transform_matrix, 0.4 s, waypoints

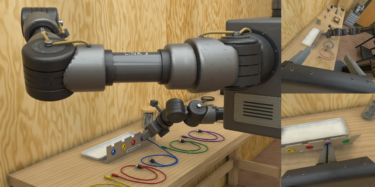R 639 -191 48, 74 -7 -67, 0 -99 11, 4. L 552 209 366, 4 -81 -59, -98 -15 14, 110. Camera -243 1011 570, 59 -78 -22, -80 -60 -2
right matrix: 0.676 0.001 0.737 0.639 0.083 -0.994 -0.075 -0.191 0.732 0.112 -0.672 0.048; gripper: 0.004
left matrix: 0.195 -0.980 0.040 0.552 -0.571 -0.147 -0.808 0.209 0.797 0.135 -0.588 0.366; gripper: 0.110

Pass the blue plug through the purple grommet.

right matrix: 0.677 0.005 0.736 0.642 0.084 -0.994 -0.071 -0.191 0.731 0.110 -0.674 0.048; gripper: 0.018
left matrix: 0.195 -0.980 0.040 0.553 -0.571 -0.147 -0.808 0.209 0.797 0.135 -0.588 0.366
